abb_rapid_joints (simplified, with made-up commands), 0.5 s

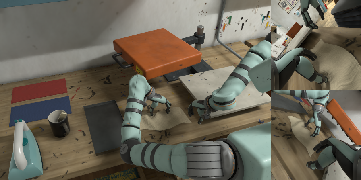R joints 131 27 -100 122 -139 83 -84, 393 74 75, 4 1 -100, 98 21 4, 39, tips 13 13 105, 18 65 105, 3 66 105. L joints 53 39 -14 90 127 -123 -11, 521 180 25, -1 -2 -100, 8 100 -2, 62, tips 13 -2 105, 18 -76 105, 3 -77 105. Torso joints 184. Camera -271 556 832, 75 -24 -61, -32 -95 -1
T_ROB_R: MoveAbsJ [130.6,27.2,-99.6,122.2,-138.7,83.0,-84.1], v10, fine, tool0;
T_ROB_R: g_MoveTo 39.5;
T_ROB_R: Set_thumb [12.9,13.4,104.7];
T_ROB_R: Set_index [17.6,65.4,105.3];
T_ROB_R: Set_middle [3.1,65.5,105.4];
T_ROB_L: MoveAbsJ [52.8,39.0,-13.6,90.1,127.5,-123.5,-11.2], v10, fine, tool0;
T_ROB_L: g_MoveTo 62.4;
T_ROB_L: Set_thumb [12.6,-1.5,104.6];
T_ROB_L: Set_index [17.8,-76.5,105.3];
T_ROB_L: Set_middle [3.4,-76.6,104.9];
Set_torso [184.3];

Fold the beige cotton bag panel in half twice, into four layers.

T_ROB_R: MoveAbsJ [130.6,27.2,-99.7,122.0,-138.6,82.8,-84.3], v10, fine, tool0;
T_ROB_R: Set_thumb [13.0,13.1,104.7];
T_ROB_R: Set_index [17.6,65.1,105.8];
T_ROB_R: Set_middle [3.2,65.0,105.9];
T_ROB_L: MoveAbsJ [51.5,37.8,-13.3,89.2,124.9,-122.7,-13.2], v30, fine, tool0;
T_ROB_L: g_MoveTo 62.2;
T_ROB_L: Set_thumb [12.7,-2.4,104.6];
T_ROB_L: Set_index [17.7,-75.8,105.1];
T_ROB_L: Set_middle [3.5,-76.0,104.9];
